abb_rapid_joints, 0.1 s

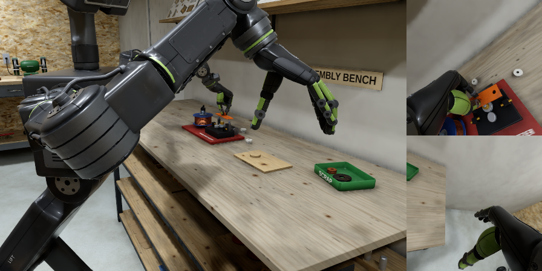R joints 100 52 -64 103 -105 98 -134, 501 -246 293, 0 0 -100, 100 0 0, 96, tips 15 -12 123, 21 106 124, 4 106 125, -13 107 122, -28 104 102. L joints 60 112 -68 95 86 -49 24, 324 667 117, 0 0 -100, -83 -56 0, 0, tips 15 -38 124, 16 -53 126, 7 -45 63, -10 -42 56, -22 -42 51. Torso joints 388. Base. Camera 428 -825 435, -13 95 -27, 99 13 -1
T_ROB_R: MoveAbsJ [100.0,52.2,-63.5,103.0,-104.8,97.9,-134.0], vmax, fine, tool0;
T_ROB_R: g_MoveTo 96.0;
T_ROB_R: Set_thumb [15.0,-12.1,123.1];
T_ROB_R: Set_index [21.1,105.7,124.2];
T_ROB_R: Set_middle [4.0,106.3,125.3];
T_ROB_R: Set_ring [-12.5,106.7,121.6];
T_ROB_R: Set_little [-28.1,104.4,102.2];
T_ROB_L: MoveAbsJ [60.2,112.4,-67.9,94.8,86.0,-48.5,23.8], vmax, fine, tool0;
T_ROB_L: g_MoveTo 0.0;
T_ROB_L: Set_thumb [14.7,-38.5,124.4];
T_ROB_L: Set_index [16.3,-53.5,125.5];
T_ROB_L: Set_middle [6.5,-44.6,62.6];
T_ROB_L: Set_ring [-9.9,-42.3,55.8];
T_ROB_L: Set_little [-22.0,-41.7,51.0];
Set_torso [387.9];
Set_base [0.0,0.0,0.0];

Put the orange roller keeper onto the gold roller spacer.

T_ROB_R: Set_thumb [14.9,-12.0,123.1];
T_ROB_L: MoveAbsJ [60.2,112.7,-68.9,95.2,85.3,-47.1,26.1], vmax, fine, tool0;
T_ROB_L: Set_thumb [17.1,-58.6,116.5];
T_ROB_L: Set_index [20.1,-34.0,116.7];
T_ROB_L: Set_middle [6.5,-44.6,62.4];
T_ROB_L: Set_ring [-9.9,-42.4,55.5];
T_ROB_L: Set_little [-21.4,-40.9,51.6];
Set_base [0.1,-0.1,0.0];
